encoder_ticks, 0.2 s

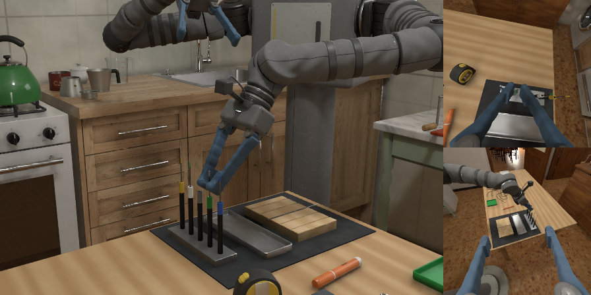R joints 70 53 -39 143 -128 92 -1, 422 -89 379, 51 61 -61, 82 -56 13, 124. L joints 83 33 -91 86 -134 64 -158, 721 113 138, 54 -22 -81, -37 -93 0, 13. Camera 1451 603 459, -81 -52 -27, -54 84 0
2848,2656,1601,3680,596,3096,2033,124,2997,2422,1007,3023,520,2778,247,13

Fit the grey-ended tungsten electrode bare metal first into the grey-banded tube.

2848,2656,1601,3680,596,3097,2033,124,2996,2422,1007,3023,520,2777,247,0
